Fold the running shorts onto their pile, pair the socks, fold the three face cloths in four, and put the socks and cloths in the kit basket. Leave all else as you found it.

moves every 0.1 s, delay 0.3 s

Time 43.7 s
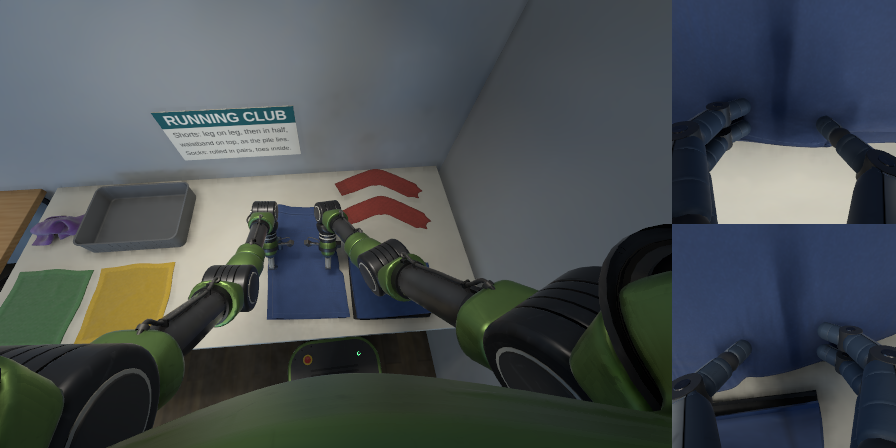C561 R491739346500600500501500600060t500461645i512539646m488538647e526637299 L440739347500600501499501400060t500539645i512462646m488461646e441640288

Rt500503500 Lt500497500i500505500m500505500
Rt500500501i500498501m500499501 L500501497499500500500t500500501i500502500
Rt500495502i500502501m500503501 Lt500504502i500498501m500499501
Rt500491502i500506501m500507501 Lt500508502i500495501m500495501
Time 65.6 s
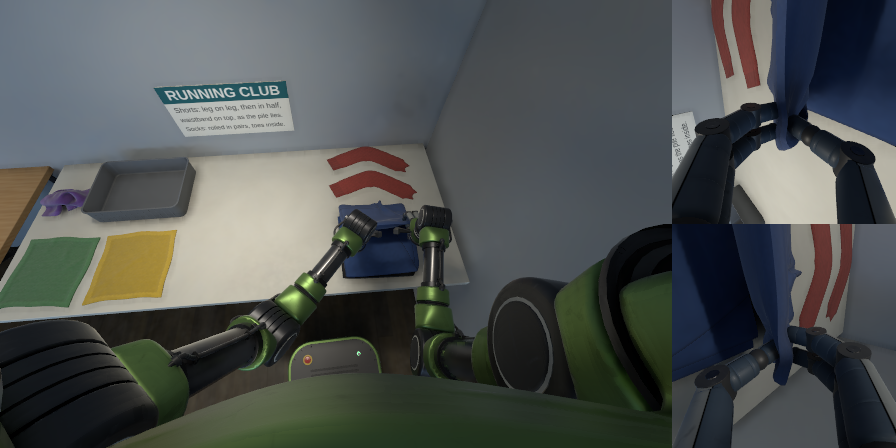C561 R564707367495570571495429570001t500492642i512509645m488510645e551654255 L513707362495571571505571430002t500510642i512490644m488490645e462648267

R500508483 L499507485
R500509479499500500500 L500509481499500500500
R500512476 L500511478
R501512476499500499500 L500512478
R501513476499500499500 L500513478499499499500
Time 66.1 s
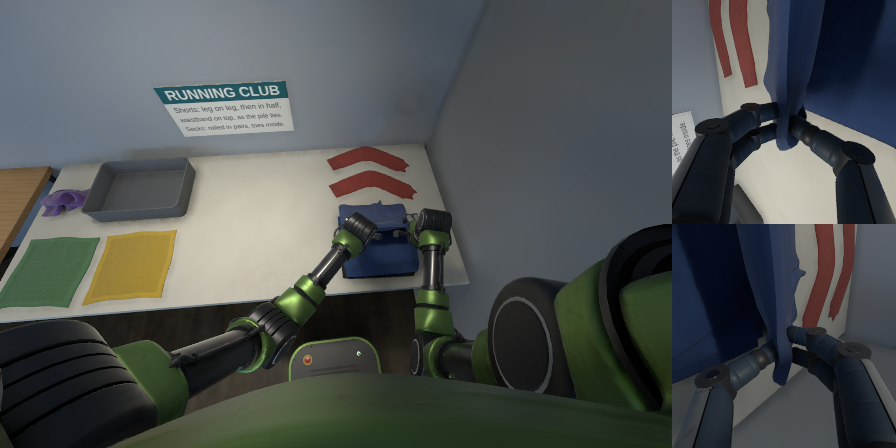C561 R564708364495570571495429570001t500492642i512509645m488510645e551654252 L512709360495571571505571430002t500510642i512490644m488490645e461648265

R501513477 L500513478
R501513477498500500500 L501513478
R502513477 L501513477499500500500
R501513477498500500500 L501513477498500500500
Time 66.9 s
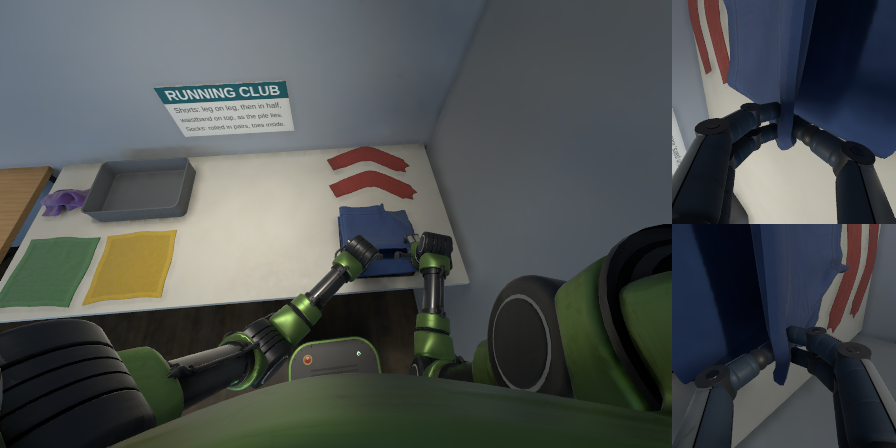C561 R565718349495573568495431573001t500492642i512509645m488510645e548653240 L514718345495572569505569428002t500510642i512490644m488490645e457651257

R501513484497500500500 L500514484497500499500
R501511487497500500500 L500512487497500499500
R500509490 L500509490497500500500
R500504494m500479490
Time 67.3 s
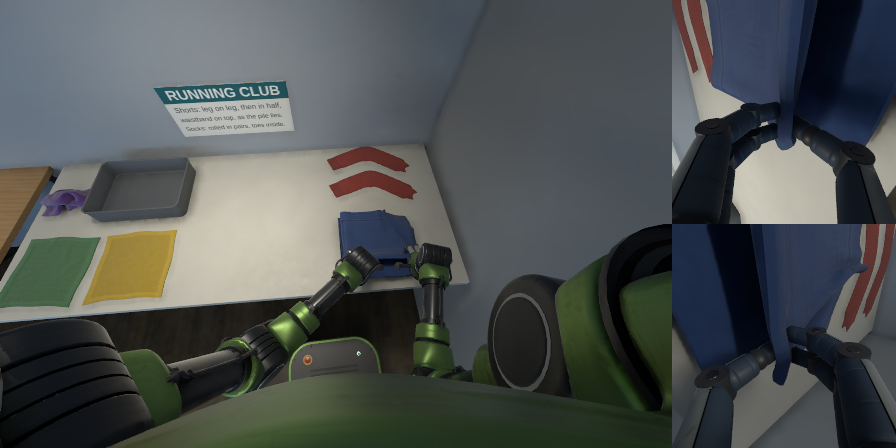C561 R566724341495575567495433574001t500492642i512509645m488510645e547653235 L514724338495574567506567426002t500510642i512490644m488490645e456652254

R500501496
L499500498
hold
hold
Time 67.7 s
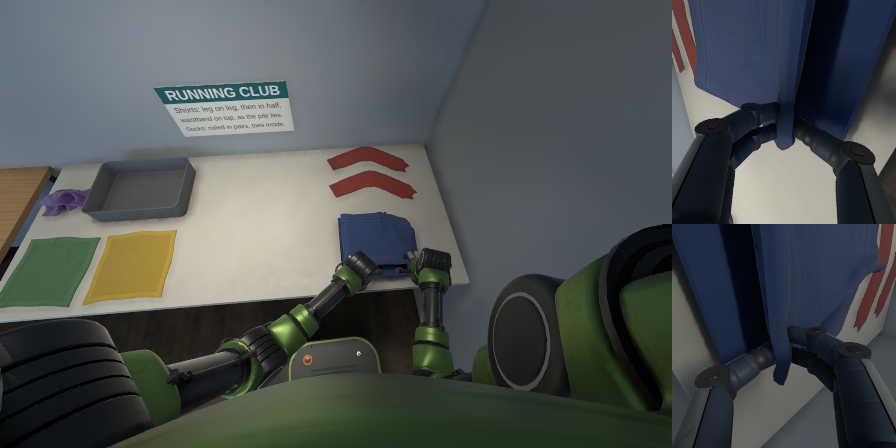C561 R566728338495576565495435576001t500492642i512509645m488510645e546652234 L514728334495576564506565424002t500510642i512490644m488490645e456652254

R499501497 L498501497
R498502495 L498502495
R497503493 L497503493
R497503494 L497503493
R498502495
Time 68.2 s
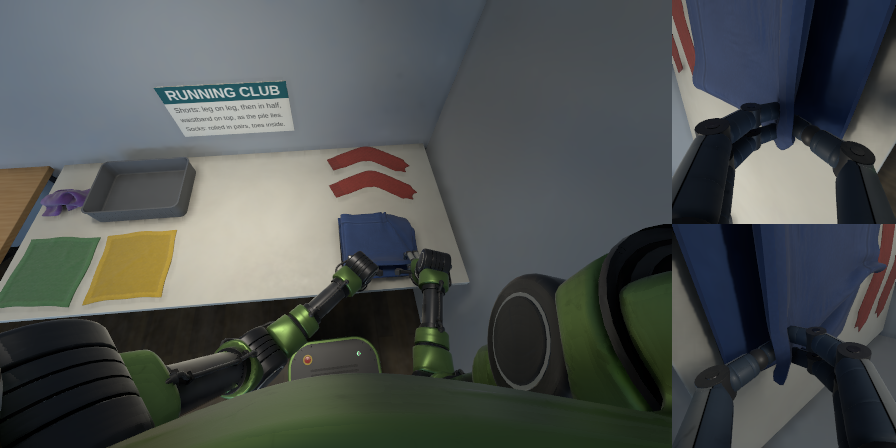C561 R566728337495576565495435576001t500492642i512509645m488510645e546652234 L514728334495577564506564424002t500510642i512490644m488490645e456652254

L498501497
hold
hold
L499500498
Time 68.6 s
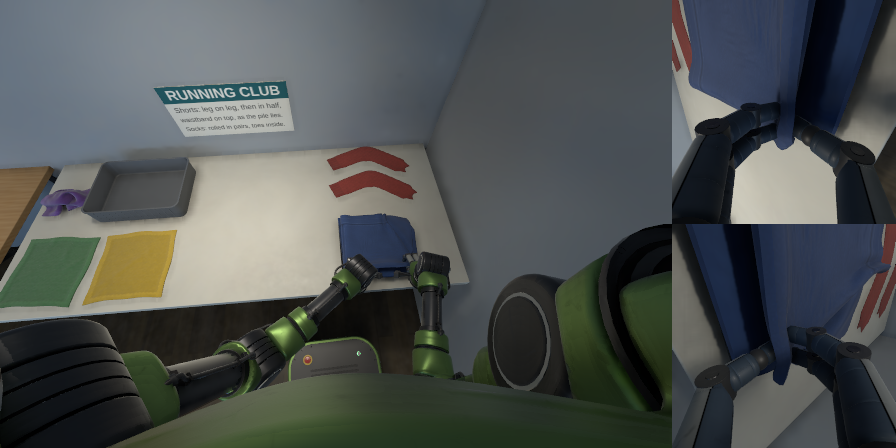C561 R565729336495576565495435576001t500492642i512509645m488510645e546652233 L513729332495577564506564424002t500510642i512490644m488490645e455652253

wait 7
Rt500519489i500483492m500483492 Lt500478487i500518491m500518491
R500499499499500500500t500516492i500486494m500486494 Lt500480489i500517492m500517492
Rt500514494i500488495m500488495 L499499499t500482491i500515494m500515494
Rt500506498i500494498m500495498 Lt500491497i500507498m500507498
Rt500494502i500505501m500505501 L499499500499500500500t500504502i500496501m500496501
R499499500499500499500t500490503i500508501m500508502 Lt500509503i500492502m500492502
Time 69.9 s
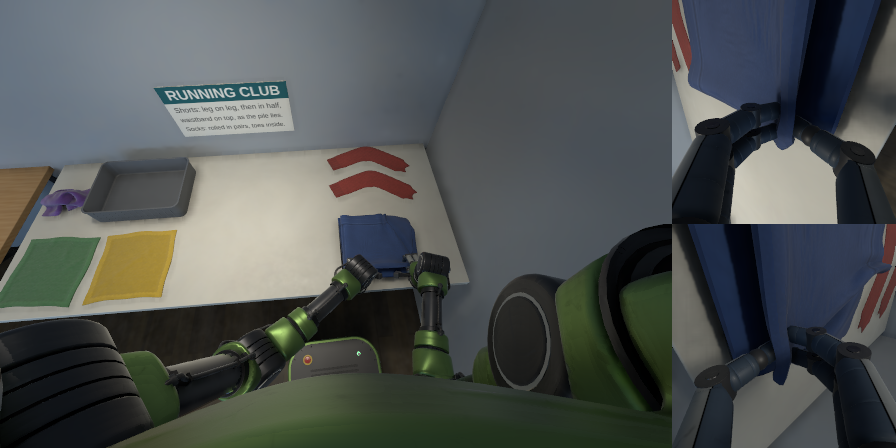C561 R565729336495576564495436576001t500492642i512510645m488510645e546652232 L513729332495576564506564424002t500510642i512490644m488490645e455652252

R499498500t500487503i500511501m500511502 L499499500499500500500t500512503i500489502m500489502
R499498500499500500500t500488502 L499499500498500500500t500511502i500491501m500490501
R500498499498500500500t500492500i500507500m500507500 Lt500508500i500493500m500491500
L499499499498500499500t500506500i500496500m500496500
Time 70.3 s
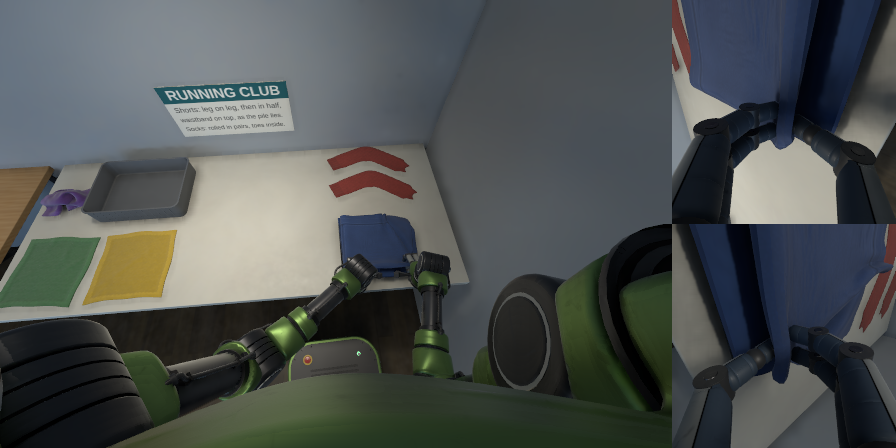C561 R565729336496577564495436577010t500486644i512513646m488513646e546652233 L513729332495577564506564423010t500514644i512487646m488487646e455652253

R500498495498500500500t500494500i500504500m500504500 L500498494t500508500i500496500m500497500
R500497488498500500500t500495500i500503500m500503500 L500497487498500500500t500508501i500497500
R501496480497500500500t500493500i500504500m500504500 L501496479497500500500t500510501i500495500m500496500
R501494475497500499500t500496500 L501495474496500500500t500509501
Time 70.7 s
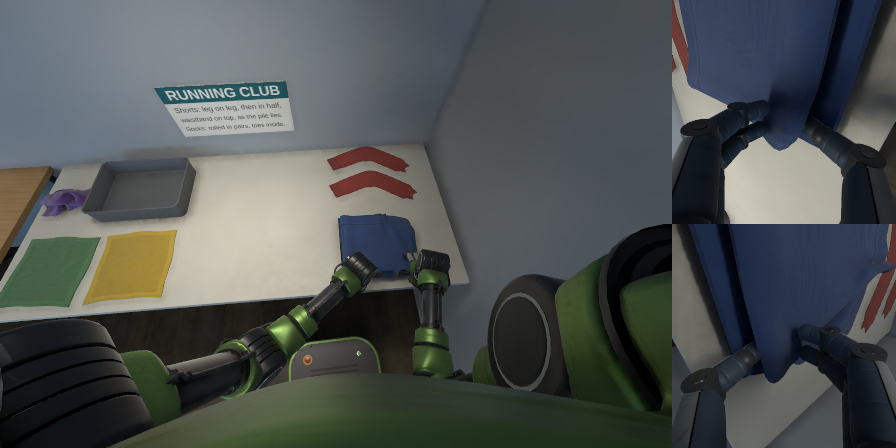C561 R565729336496578562495438578029t500476645i512522646m488522647e547652234 L513729332495578562506562422028t500522645i512478646m488476647e455652253

R501490477495500499500i500504500m500504500 L501491477495501499500t500510500i500496500m500496500
R500483486493500499500 L501483487493501499500t500503500
R500478496491500499500i500503500m500503500 L500478496492500499500t500499500i500498500m500497500
R499477502492500499500 L500477502492500499500t500497500
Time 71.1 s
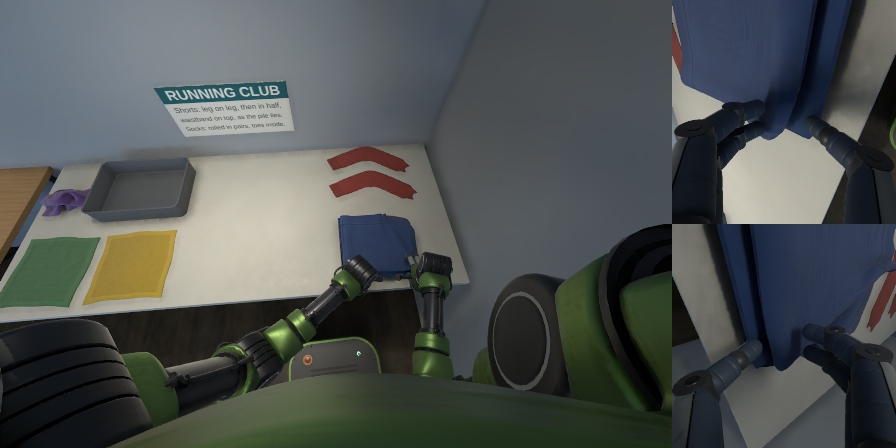C561 R566728330496580559495441580040t500469645i512526646m488526647e545651230 L513728326495581559506559420040t500531646i512473647m488473647e453653251

R500480503493500500500 L500480502493500500500t500497500i500499500
R499484502495500500500 L500484502494500500500
R499489501496500500500 L500488501
hold
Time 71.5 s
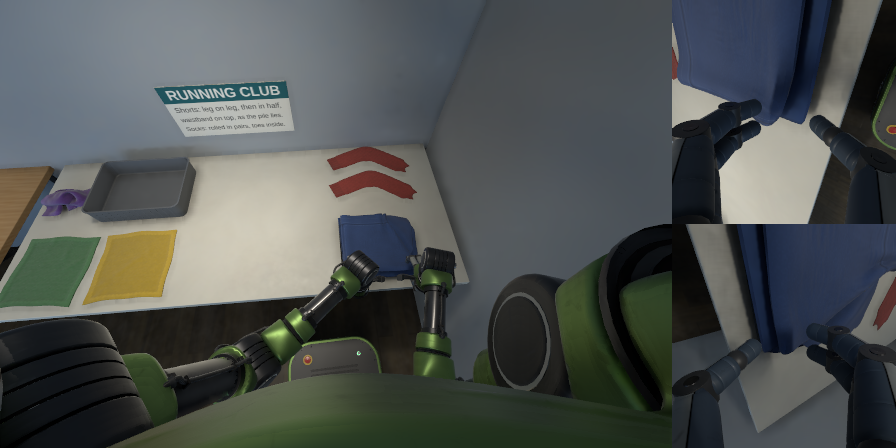C561 R566721327497586551494448585043t500469645i512530647m488530647e546652231 L514721324497585552506552415046t500533646i512471647m488470647e453653251

hold
hold
hold
hold
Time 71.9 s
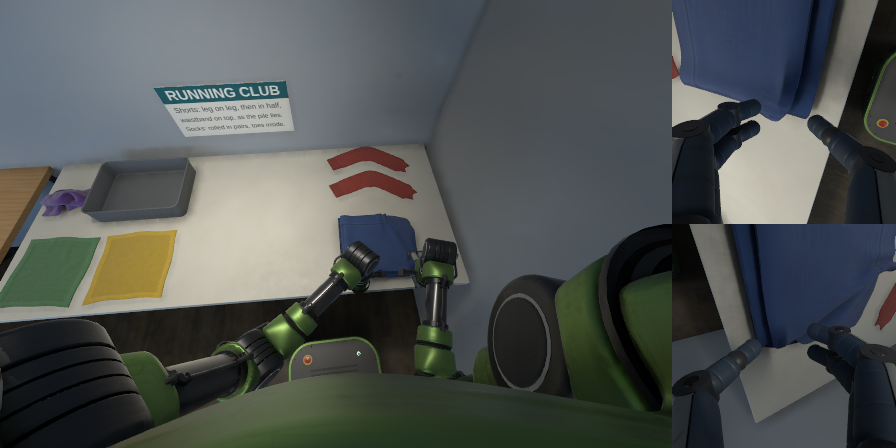C561 R566717327497588547494453588044t500469645i512530647m488530647e546652233 L514717324497588547506547412045t500532646i512470647m488469647e454652252

hold
R500499500
hold
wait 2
R497489504501504500500 L497490504500496500500
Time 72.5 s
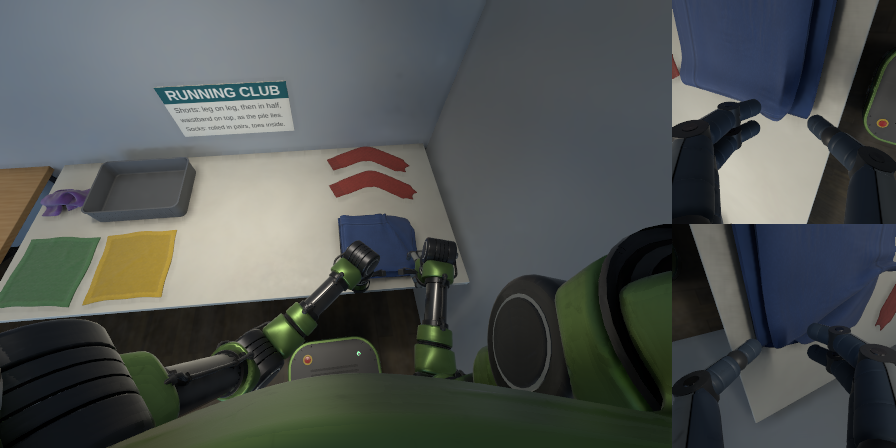C561 R566717328497588547494453588044t500469645i512530647m488530647e547652233 L514717324497588547506547412045t500532646i512470647m488469647e454652252

R495479510502508500500 L495479510499491500500
R492468517503513500500 L493468519500486499500
R490465523505516500500 L490464524500482499500
R488466526506518501500 L488466527501480498500
R487471527507518502500 L486471527501479497500
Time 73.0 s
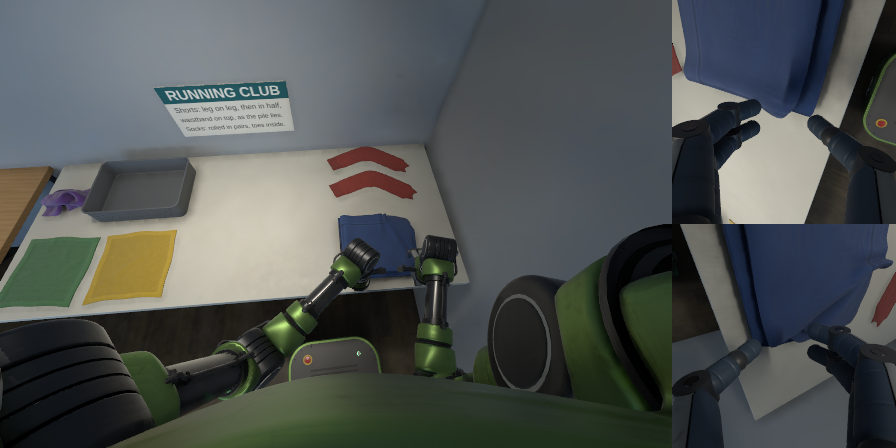C561 R565714330499588548498452588044t500469645i512530647m488530647e547652234 L513714326495588547510547412045t500532646i512470647m488469647e454652253

R486474527507518503500 L486474527502479496500
R486475526507518503500 L485475527502479496500
R485476527507517504500 L484476528501479496500
R484477527506517505500 L483477528501479495500
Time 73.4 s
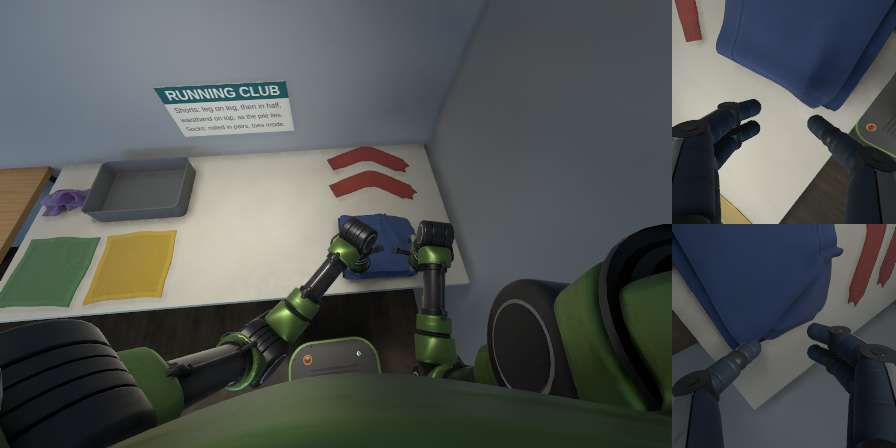C561 R562702339509585552516447583044t500469645i512530647m488530647e549653239 L509702335486588545531547417045t500532646i512470647m488469647e456651258

R484478528505518505500 L482478528500479495500
R483478529505518506500 L482478529500479495500
R482478529504518507500 L481478529500479495500
R482479529504518508500 L480479529500479495500
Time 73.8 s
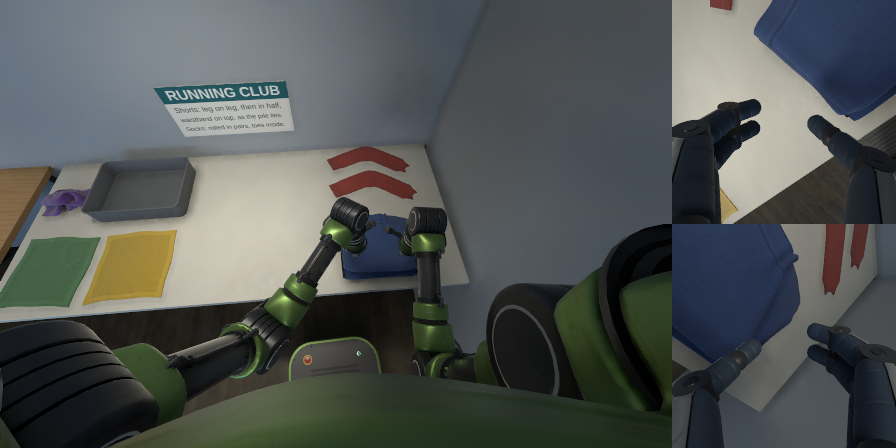C561 R557694349517581556536442573044t500469645i512530647m488530647e551654245 L504694345479589541554545429045t500532646i512470647m488469647e458649264

R481479529503518508500 L479480529500479495500
R481480529502518509500 L477481529499479495500
R480481529501518509500 L477481529499479495500
R479482529501518510500 L476482529498480494500
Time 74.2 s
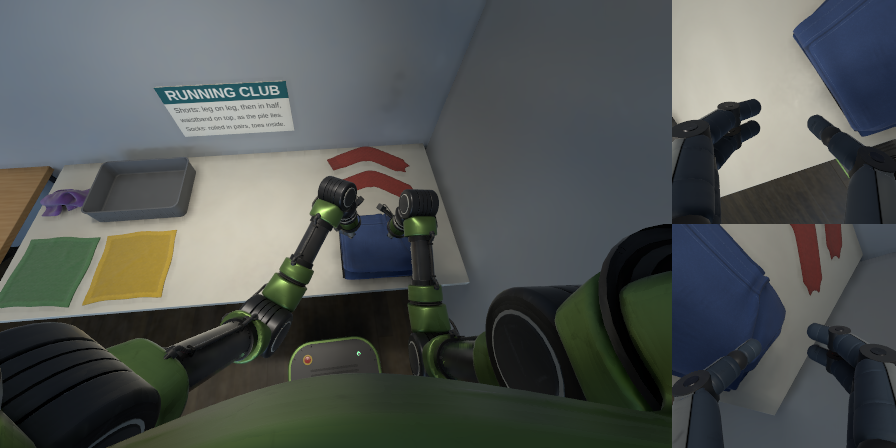C561 R551686359524580556556442559044t500469645i512530647m488530647e551654255 L497686355475590535573541446045t500532646i512470647m488469647e458647271

R478483530500518510500 L475483529498480494500
R478484530499519511500 L474484529499480494500
R477484530498518512500 L473485529499480494500
R477485530498518512500 L473486528498480493500
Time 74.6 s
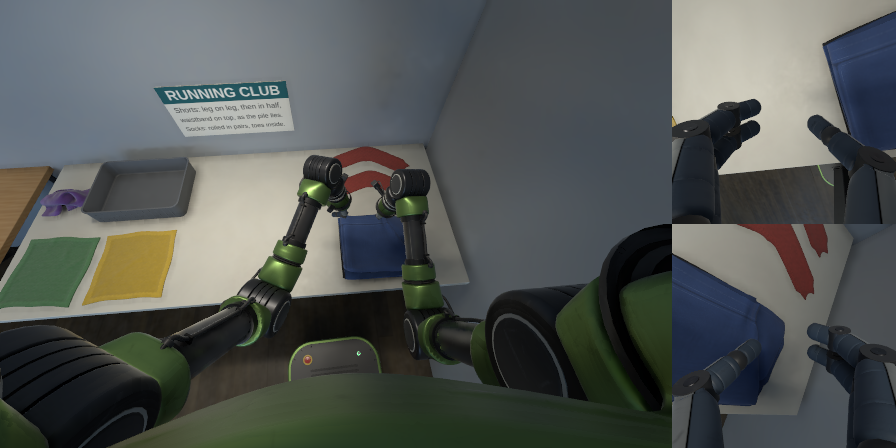C561 R545680370527582551574448544044t500469645i512530647m488530647e549652268 L489680366473593526588535466045t500532646i512470647m488469647e457643280

R477486530497517512500 L472487528498481493500
R477488529496517512500 L472488528498481493500
R476489529495517512500 L471489528499481493500
R476490529495517512500 L471491527499482493500
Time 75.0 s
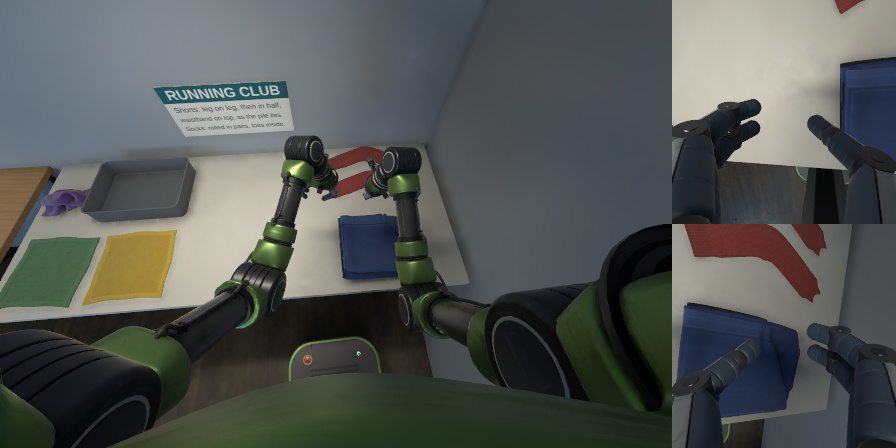C561 R537675381527586543588460526044t500469645i512530647m488530647e547649281 L480675377475595517596527489045t500532646i512470647m488469647e455639288

R476491528494517512500 L471492526499482492500
R476492527493516512500 L471492526499483492500
R476493527493516512500 L471493525499483492500
R476493527492516512500 L471494524499484493500
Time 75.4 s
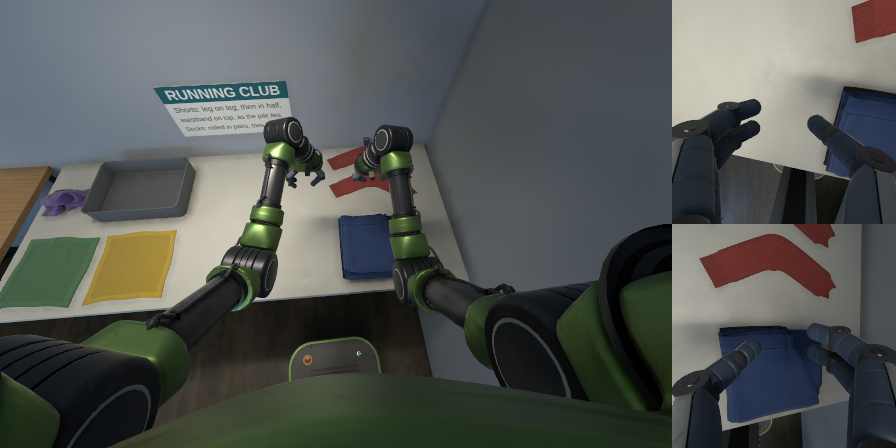C561 R528671392522592532596475507044t500469645i512530647m488530647e545643294 L470671387481598509598518511045t500532646i512470647m488469647e451634296

R477494527491516511500 L471496523499484493500
R478495525491515511500 L471496523499484493500
R479497522491513509500 L474497520499486493500
R482498519491512508500 L477498517499488494500
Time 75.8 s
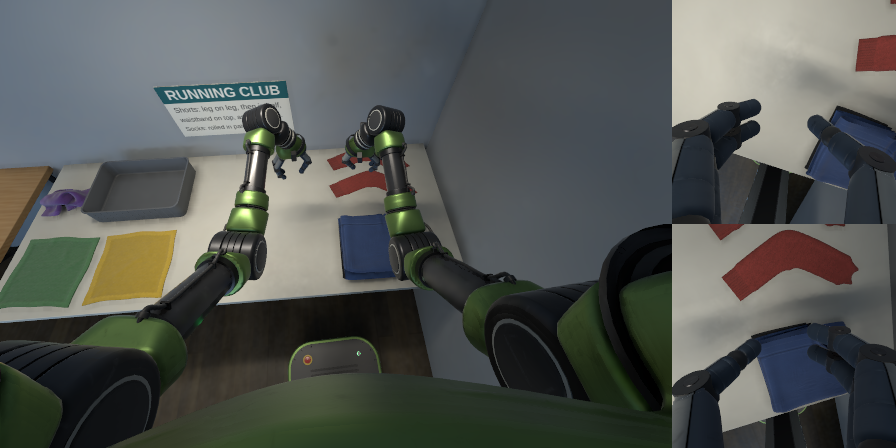C561 R520669402513597520599489489044t500469645i512530647m488530647e543635306 L461669396489599504594509531045t500532646i512470647m488469647e445628303

R486498515492509506500 L483498512499491495500
R490498510494507504500 L488499508499493497500
R494498505497504502500 L493498504500496498500
hold
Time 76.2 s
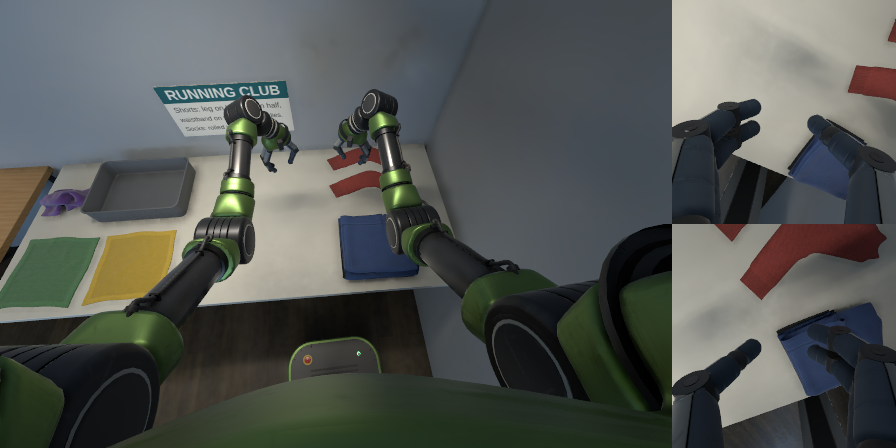C561 R512668410504600506596498473044t500469645i512530647m488530647e541625317 L451668404497600501588502548045t500532646i512470647m488469647e440623309

hold
hold
hold
hold
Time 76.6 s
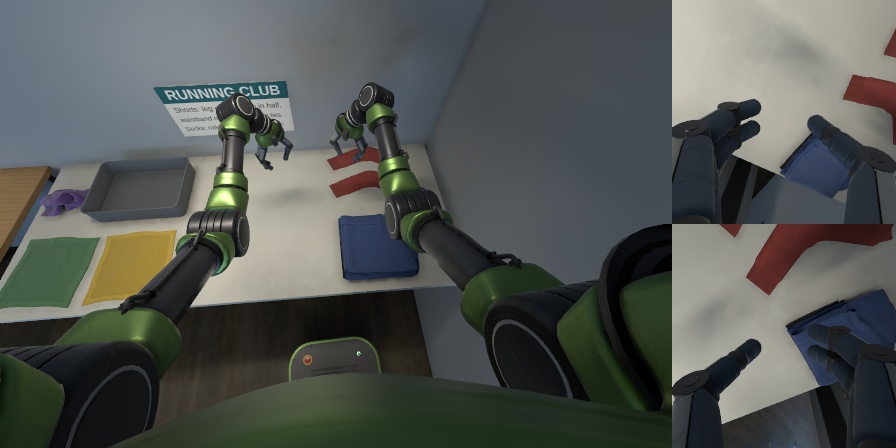C561 R509668413501600500594499466044t500469645i512530647m488530647e540620321 L448668407500600500585500553045t500532646i512470647m488469647e438620310

hold
R501499498 L501499499
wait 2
L501499498
hold
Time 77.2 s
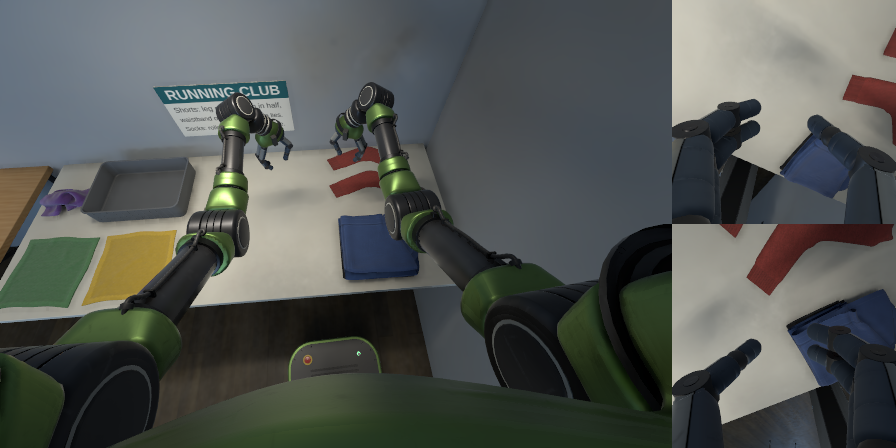C561 R509668413501600500594500466044t500469645i512530647m488530647e540620321 L448668407500600500585500553045t500532646i512470647m488469647e438620310

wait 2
B502499499
B507495497
B515490494
B524484492
